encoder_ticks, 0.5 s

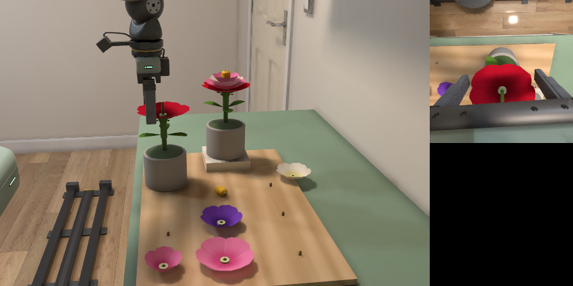R joints -21 17 8 116 -3 47 26, 425 201 974, -1 0 -100, -7 100 0, 109. Torso joints 513. Base. Camera 455 -760 1275, 11 92 -37, 99 -12 0
1813,2243,2136,3370,2019,2586,2344,109,513,0,0,2048

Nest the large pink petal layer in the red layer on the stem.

1829,2213,2133,3356,2027,2629,2325,109,513,0,0,2048
